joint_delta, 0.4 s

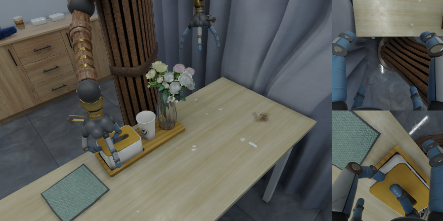R joints 9 -47 48 99 34 -67 -112, -85 -565 94, -3 -3 -100, 62 78 -4, 25, tips 0 -22 163, 115 0 177, 0 23 163, -115 0 177. L joints -36 -49 15 134 26 -75 119, 223 189 223, 6 -29 -96, 10 -95 29, 195, tips 0 110 179, 110 0 179, 0 -110 179, -110 0 179. Torso joints 660. Base. Camera 351 -1127 806, -21 75 -63, 97 22 -6

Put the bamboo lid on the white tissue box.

R500500501500501500499507t500496499i506500497m500505500r494500497 B500500500
